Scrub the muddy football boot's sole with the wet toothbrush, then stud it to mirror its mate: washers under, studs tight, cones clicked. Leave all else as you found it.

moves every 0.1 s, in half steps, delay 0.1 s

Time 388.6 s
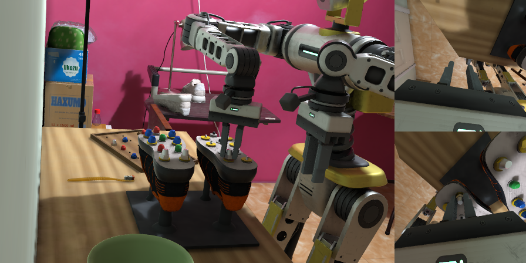C517 R528596513500600500403500522016e504534581 L561582457500600500474500597030e631542444

R497500501500546500500
R497500501500586500500
R497500501500604500500
R497500501502608501500
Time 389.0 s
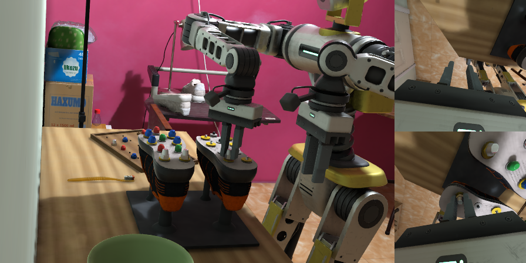C517 R528596513500600500421500561016e504534581 L561582457500600500474500597030e631542444

R498500499500608500500
R498500499500608500500
R497500501500608500500
R497500501500608500500
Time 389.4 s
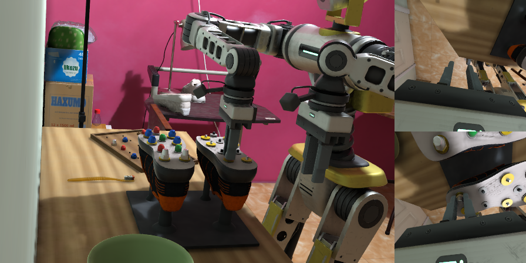C517 R528596513500600500490500600016e504533581 L561582457500600500474500597030e631542444

R498500499500608500500
R498500499500608500500
R498500499500608500500
R498500499500608500500
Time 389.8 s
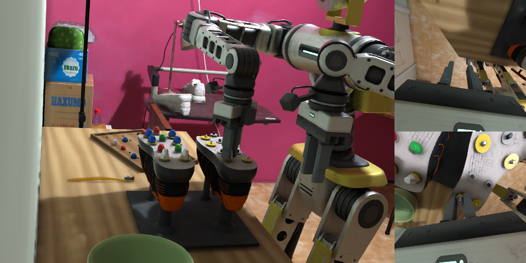C517 R528596513500600500566500575016e504532581 L561582457500600500474500597030e631542444

R497500501500608500500
R497500501500608500500e501490498
R498500499500606500500 Le500500500
R498500499500606500500e503486499
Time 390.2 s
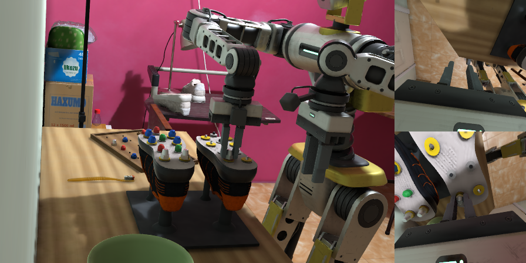C517 R528596513500600500600500503016e504531581 L561582457500600500474500597030e631542444

R498500499500608500500
R497500501500608500500
R497500501500608500500
R497502501500608500500
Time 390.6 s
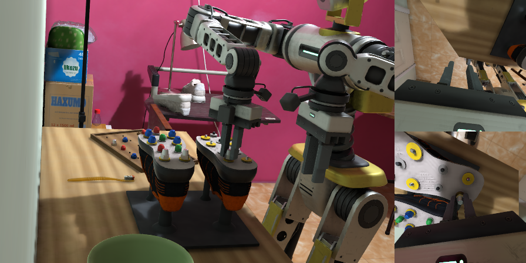C517 R528596513500600500571500429016e505529581 L561582457500600500474500597030e631542444

R497502501500608500500
R497502501500606500500
R497502501500606500500
R497502501500608500500
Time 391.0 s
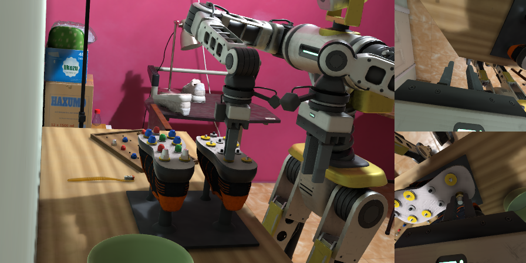C517 R528596513500600500498500400016e505527580 L561582457500600500474500597030e631542444

R497502501500608500500
R497502501500600500500
R497502501500562500500
R497502501500522500500
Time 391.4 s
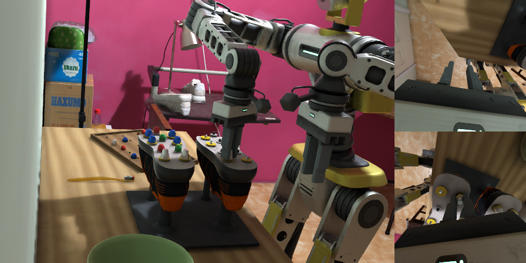C517 R528596513500600500430500429016e506525580 L561582457500600500474500597030e631542444

hold
hold
R500500500500500500500
hold
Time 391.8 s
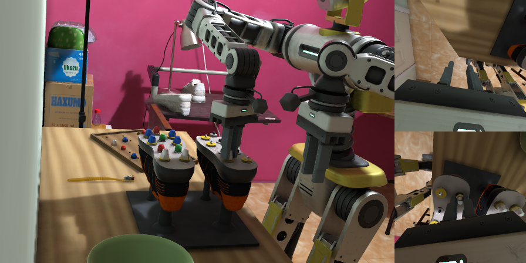C517 R528596513500600500427500432016e506524580 L561582457500600500474500597030e631542444

hold
hold
R500500500500500500511
hold
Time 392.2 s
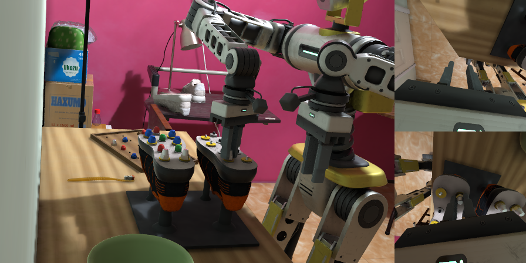C517 R528596513500600500427500432016e506524580 L561582457500600500474500597030e631542444

hold
hold
R500500500500496500500
R500500500500458500500
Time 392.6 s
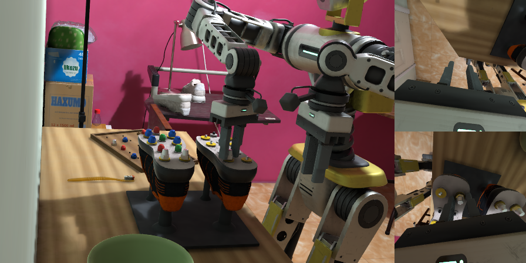C517 R528596513500600500427500432027e506524580 L561582457500600500474500597030e631542444

R498500499502414501500
R498500499502392501500
R500502500500386500500
R500502500500384500500
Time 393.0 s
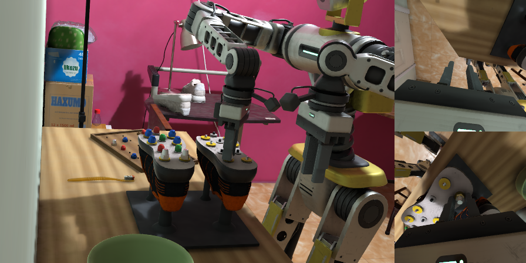C517 R528596513500600500482500402027e505526580 L561582457500600500474500597030e631542444

R500500500500384500500
R500498500500386500500
R500500500500386500500
R500500500500386500500
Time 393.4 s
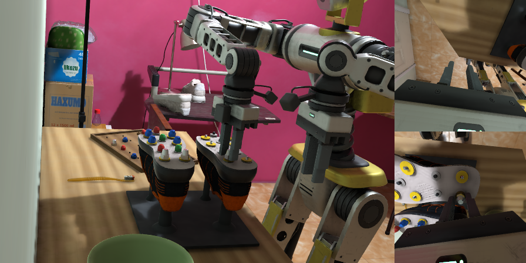C517 R528596513500600500564500423027e505528580 L561582457500600500474500597030e631542444

R500500500500386500500
R500500500500384500500
R500500500500384500500
R500500500500386500500
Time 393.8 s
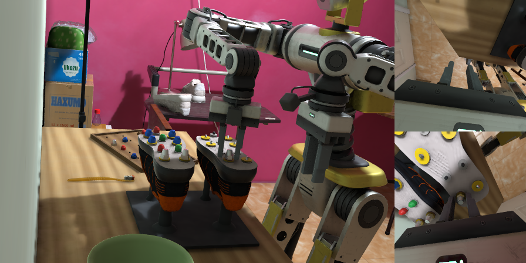C517 R528596513500600500600500500027e504530581 L561582457500600500474500597030e631542444

R500500500500386500500
R500500500500384500500
R500500500500384500500
R500500500500386500500
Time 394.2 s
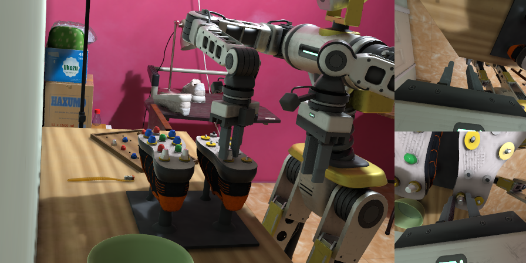C517 R528596513500600500572500569027e504532581 L561582457500600500474500597030e631542444

R500500500500386500500
R500500500500386500500
R500500500500386500500
R500500500500384500500
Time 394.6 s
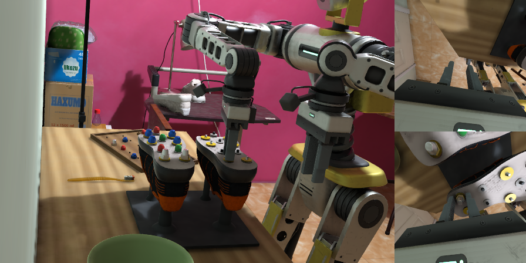C517 R528596513500600500483500599027e504533581 L561582457500600500474500597030e631542444

R500500500500384500500
R500500500502386501500
R500500500502390501500
R500500500500424500500
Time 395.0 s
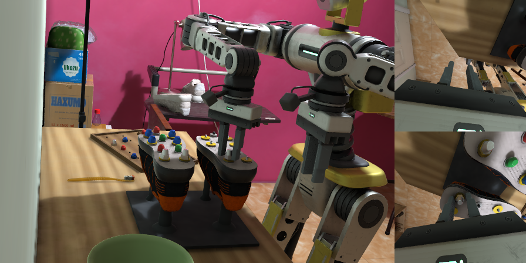C517 R528596513500600500414500550027e504534581 L561582457500600500474500597030e631542444

R500500500500470500500
R500500500500494500500
hold
R500500500500500500473
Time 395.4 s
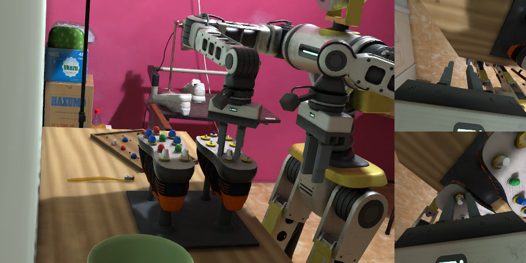C517 R528596513500600500404500528027e504534581 L561582457500600500474500597030e631542444

hold
hold
hold
R497500501500504500500
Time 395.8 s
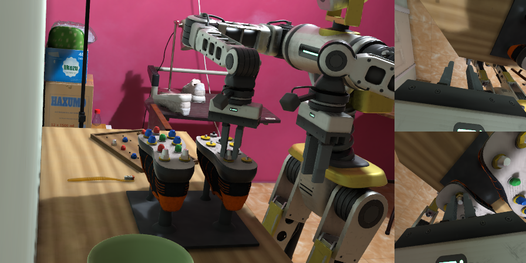C517 R528596513500600500404500528016e504534581 L561582457500600500474500597030e631542444

R499500502500540500500
R499500502500586500500
R499500502498610499500
R499500502500616500500
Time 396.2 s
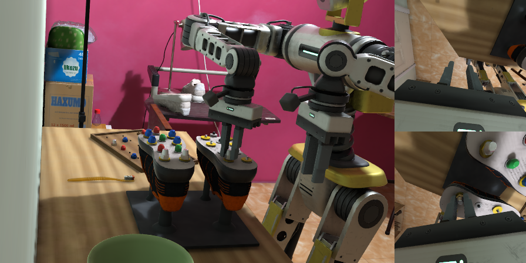C517 R528596513500600500424500565016e504534581 L561582457500600500474500597030e631542444

R499500502500616500500
R499500502500616500500e501490498
R499500502500614500500
R501500503500614500500
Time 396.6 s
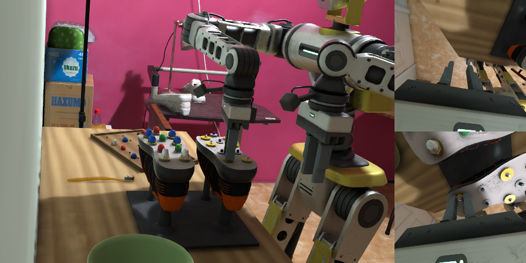C517 R528596513500600500502500600016e504533581 L561582457500600500474500597030e631542444

R502500501500616500500
R502500501500616500500
R502500501500614500500
R502500501500614500500
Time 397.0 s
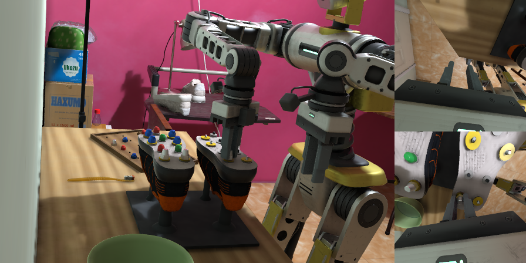C517 R528596513500600500578500563016e504532581 L561582457500600500474500597030e631541444

R502500501500614500500e503486497
R502500501500614500500
R503500499500616500500
R501500498500616500500
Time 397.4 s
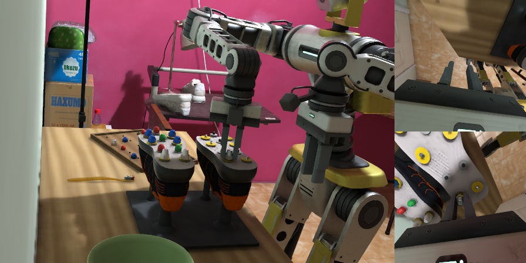C517 R528596513500600500598500481016e504530581 L561582457500600500474500597030e630543444

R501500498500614500500
R501500498500614500500
R501500498500614500500
R501500498500616500500
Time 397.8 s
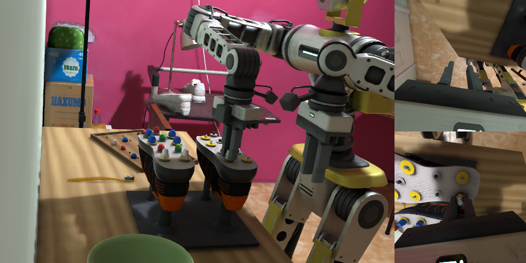C517 R528596513500600500549500413016e505529580 L561582457500600500474500597030e630543444

R501500498500616500500
R499500497500614500500
R499500497500614500500
R498500499500612500500
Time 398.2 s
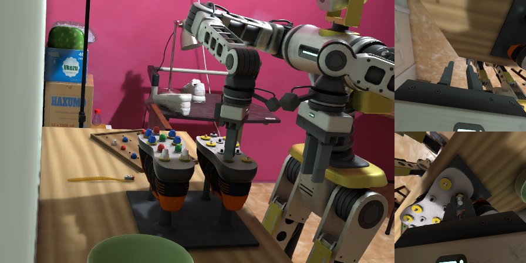C517 R528596513500600500464500407016e505527580 L561582457500600500474500597030e630543444

R498500499500576500500
R498500499500530500500
hold
hold
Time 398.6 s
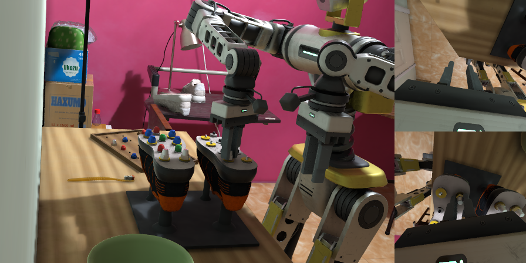C517 R528596513500600500427500431016e506525580 L561582457500600500474500597030e630543444

R498500499500500500511
hold
hold
hold
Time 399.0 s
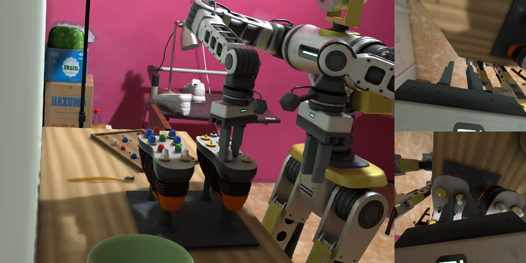C517 R528596513500600500427500431027e506525580 L561582457500600500474500597030e630543444

R500500500500482500500
R500500500500438500500
R500500500500400500500
R502500501500386500500
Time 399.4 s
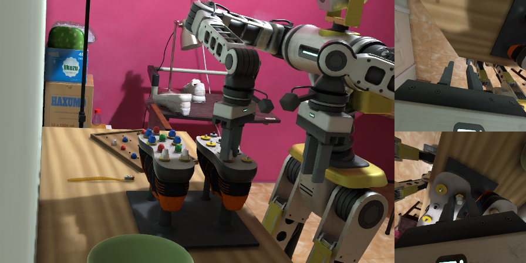C517 R528596513500600500452500412027e506526580 L561582457500600500474500597030e630543444

R500500500498386499500
R500500500500386500500
R500500500500386500500
R500500500500384500500
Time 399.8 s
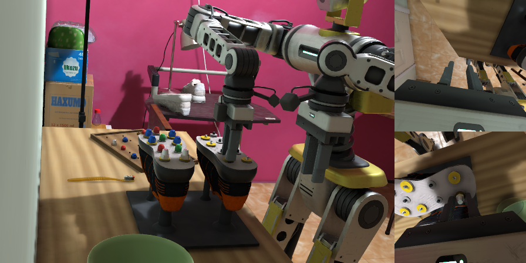C517 R528596513500600500536500407027e505528580 L561582457500600500474500597030e630543444

R500500500500384500500
R500500500500386500500
R500500500500386500500
R500500500500386500500
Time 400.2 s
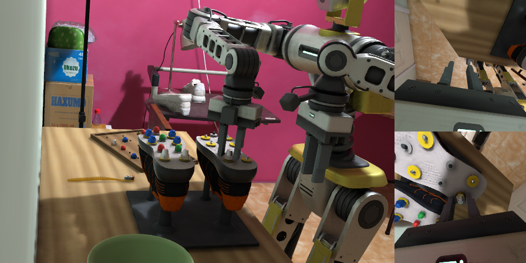C517 R528596513500600500595500468027e505530580 L561582457500600500474500597030e630543444

R500500500500384500500
R500500500500384500500
R500500500500386500500
R500500500500386500500
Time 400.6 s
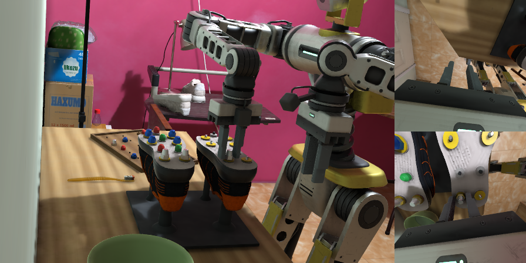C517 R528596513500600500585500552027e504532581 L561582457500600500474500597030e630543444

R500500500500386500500
R500500500500386500500
R500500500500384500500
R500500500500384500500
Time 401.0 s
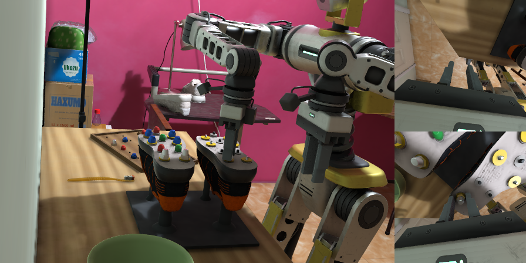C517 R528596513499600500516500599027e504533581 L561582457500600500474500597030e630543444

R500500500500386500500
R500500500500386500500
R500500500500384500500
R500500500500384500500
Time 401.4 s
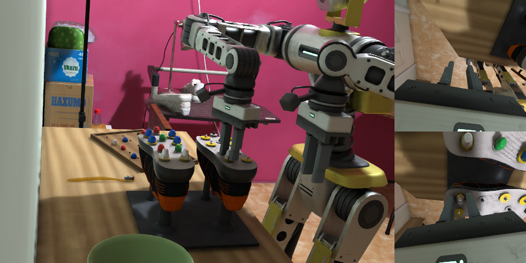C517 R528596513500600499434500575027e504534581 L561582457500600500474500597030e630543444

R500500500500404500500
R500500500500448500500
hold
hold
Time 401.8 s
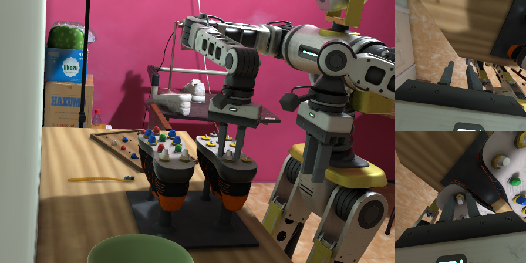C517 R528596513500600499404500528027e504535581 L561582457500600500474500597030e630543444

R500500500500502500473
hold
hold
hold
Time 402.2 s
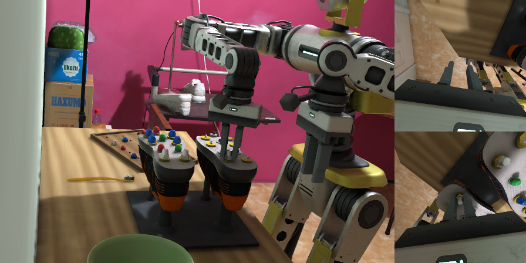C517 R528596513500600499404500529016e504535581 L561582457500600500474500597030e630543444

R500500500502502501500
R500500500502538501500
R499500502502586501500
R499500502502610501500e502490496
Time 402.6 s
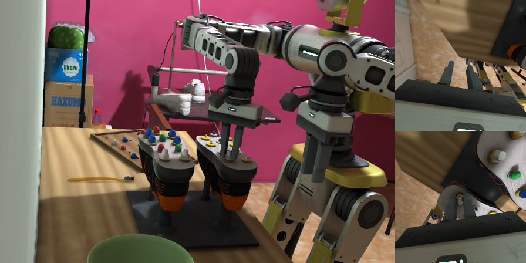C517 R528596513500600500413500548016e504535581 L561582457500600500474500597030e630543444

R499500502503614499500 Le500496500
R499500502500614500500e501494498
R500500500500614500500
R502500501500614500500
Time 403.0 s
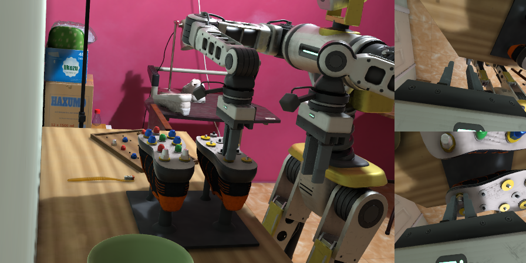C517 R528596513500600500480500598016e504534581 L561582457500600500474500597030e631542444

R502500501500616500500
R502500501500616500500
R502500501500614500500
R502500501500614500500
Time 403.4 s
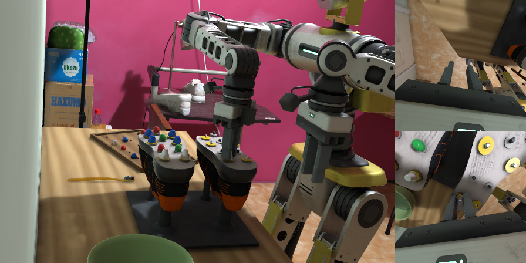C517 R528596513500600500562500578016e504533581 L561582457500600500474500597030e631541444

R503500499500614500500e502486501
R503500499500614500500
R503500499500616500500
R501500498500616500500
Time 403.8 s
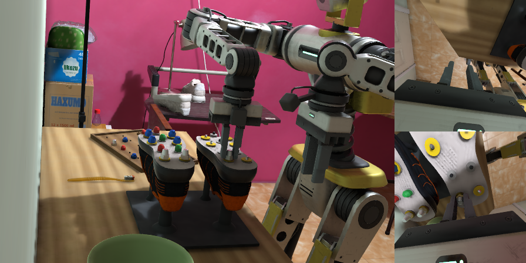C517 R528596513500600500600500503016e504531581 L561582457500600500474500597030e630543444

R501500498500614500500
R501500498500614500500
R501500498500614500500
R501500498500616500500
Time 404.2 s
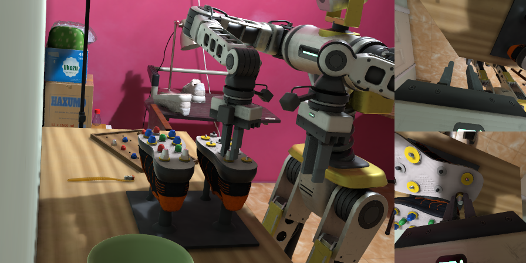C517 R528596513500600500566500425016e505529581 L561582457500600500474500597030e630543444

R499500497500616500500
R499500497500614500500
R499500497500614500500
R498500499500616500500
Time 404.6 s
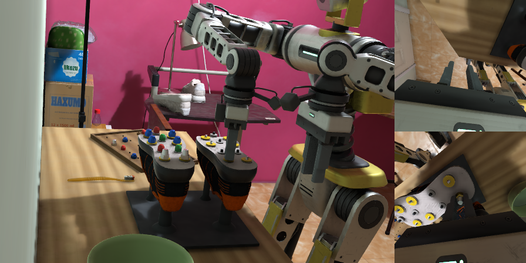C517 R528596513500600500486500401016e505527580 L561582457500600500474500597030e630543444

R498500499500612500500
R498500499500576500500
R498500499500530500500
hold
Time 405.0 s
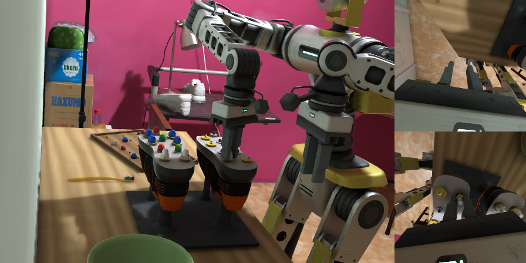C517 R528596513500600500428500431016e506525580 L561582457500600500474500597030e630543444

hold
R498500499500500500511
hold
hold
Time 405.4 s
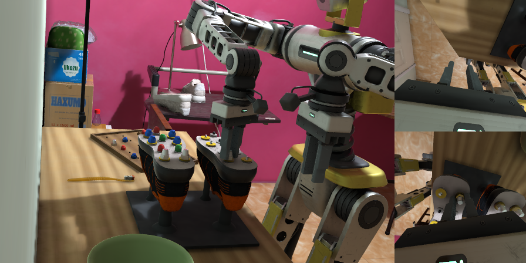C517 R528596513500600500427500432027e506525580 L561582457500600500474500597030e630543444

hold
R502500501500482500500
R502500501500440500500
R500500500500404500500
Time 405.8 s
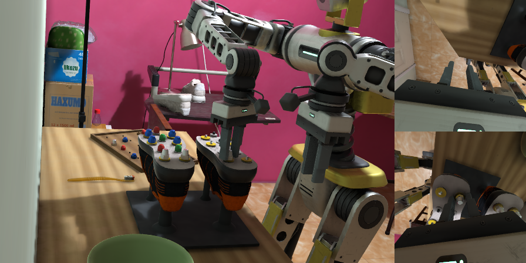C517 R528596513500600500436500423027e506525580 L561582457500600500474500597030e630543444

R499500502500392500500
R500500500500390500500
R500500500500390500500
R500500500500390500500
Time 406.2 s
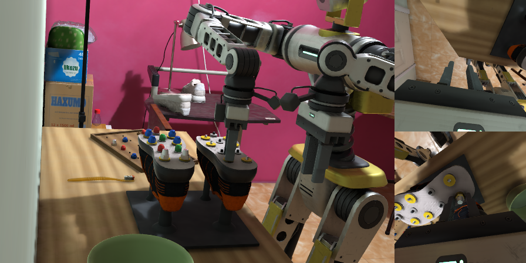C517 R528596513500600500511500401027e505528580 L561582457500600500474500597030e630543444

R500500500500390500500
R500500500498390499500
R500500500498390499500
R500500500500390500500
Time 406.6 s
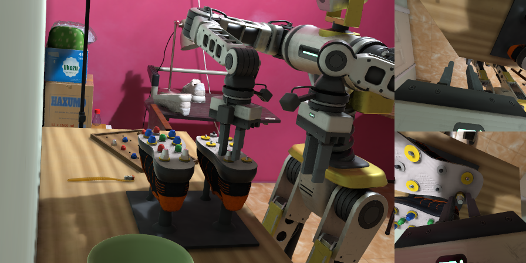C517 R528596513501600499581499442027e504530581 L561582457500600500474500597030e630543444

R500500500500390500500
R500500500500390500500
R500500500500390500500
R500500500500390500500
